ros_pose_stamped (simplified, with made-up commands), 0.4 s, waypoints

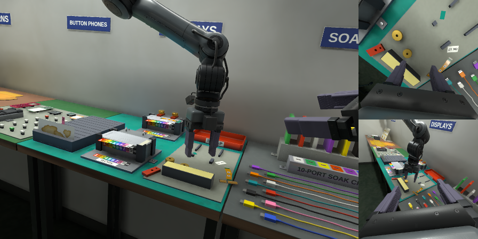R 173 -89 250, 69 68 -26, 72 -58 38, 94. L 333 121 71, 1 0 -100, 54 -84 1, 62. Base. Camera -270 28 316, 93 26 -25, 29 -95 10
right_pose: {position: {x: 0.1731, y: -0.0889, z: 0.2503}, orientation: {x: -0.659, y: -0.444, z: -0.596, w: 0.113}}
right_gripper: {position: 0.0940}
left_pose: {position: {x: 0.3329, y: 0.1210, z: 0.0714}, orientation: {x: 0.959, y: 0.284, z: 0.005, w: 0.002}}
left_gripper: {position: 0.0622}
base: {forward: 0.0000, left: 0.0000, turn_left: 0.000}

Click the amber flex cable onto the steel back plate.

right_pose: {position: {x: 0.1730, y: -0.0889, z: 0.2504}, orientation: {x: -0.659, y: -0.444, z: -0.597, w: 0.113}}
left_pose: {position: {x: 0.3267, y: 0.0433, z: 0.0617}, orientation: {x: 0.990, y: 0.142, z: 0.005, w: -0.001}}
base: {forward: 0.0005, left: 0.0001, turn_left: 0.000}
